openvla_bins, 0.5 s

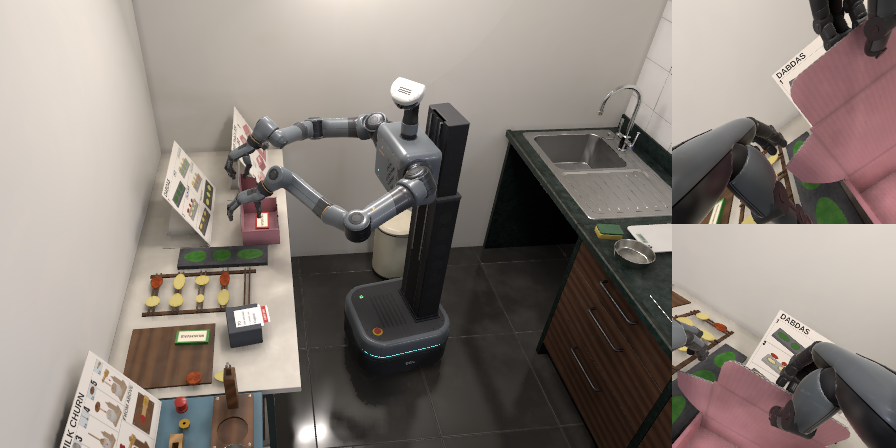R -384 -193 2191, -7 87 49, -99 0 -14, 25, tips 17 27 123, 25 68 124, 6 69 124, -14 66 121. L -348 -38 2113, -19 79 59, 97 7 23, 88, tips 17 6 123, 28 -98 125, 6 -99 124, -17 -99 121. Base. Camera 1475, 3 -79 -61

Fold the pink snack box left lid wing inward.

127 152 147 128 128 128 35 128 132 127 128 125 128 128 125 128 128 127 128 134 149 148 128 127 129 234 128 128 128 128 128 128 128 128 128 128 128 128 128 128 128
